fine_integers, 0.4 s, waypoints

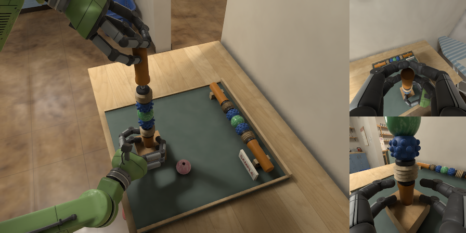R 644 3 89, 70 70 -14, 70 -71 0, 46, tips 18 -31 130, 18 31 131, -18 31 130, -18 -31 131. L 644 -2 404, 73 -34 -60, -42 -91 -1, 0, tips 18 10 142, 18 -5 140, -18 -20 146, -18 20 146. Base. Camera 541 -460 731, 23 61 -76, 94 -35 1
64364,294,8872,-19009,-7830,-16512,4553,1842,-3083,13050,1842,3070,13069,-1842,3078,13049,-1842,-3094,13072,64401,-201,40408,25876,-5813,12969,0,1842,995,14204,1842,-456,14034,-1842,-2021,14578,-1842,1999,14589,0,0,0

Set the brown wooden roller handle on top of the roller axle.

64387,296,8856,-19014,-7829,-16508,4566,1842,-3097,13050,1842,3084,13066,-1842,3139,13047,-1842,-3110,13071,64356,-231,39039,25876,-5820,12961,0,1842,955,14144,1842,-384,14015,-1842,-227,13882,-1842,200,13892,17,0,0
